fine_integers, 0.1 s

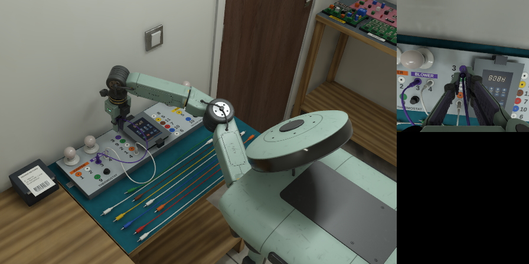R 856 20 958, 13 1 -99, 11 -99 0, 11. Base. Camera -166 676 2112, 48 -52 -70, -70 -71 5
85632,1991,95837,-31252,-1699,-2112,1071,0,0,0

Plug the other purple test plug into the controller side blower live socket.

85631,1976,95356,-31248,-1687,-2130,576,-5,-1,0
